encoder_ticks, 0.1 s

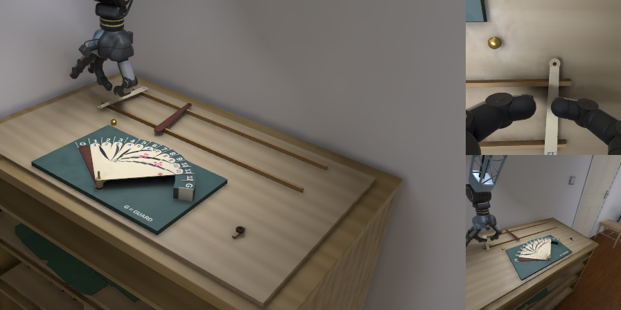R joints -9 56 11 83 -12 41 -65, 797 228 846, -1 3 -100, 1 100 3, 15, tips 0 -20 158, 30 124 157, 0 18 160, -30 124 157. Torso joints 559. Camera -65 -796 1472, 69 49 -52, 61 -79 7
1942,2689,2176,2997,1915,2518,1306,15,0,-20,158,30,124,157,0,18,160,-30,124,157,559

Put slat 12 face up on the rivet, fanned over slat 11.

1933,2713,2183,2959,1907,2535,1290,16,0,-20,158,30,124,158,0,18,159,-30,125,158,559
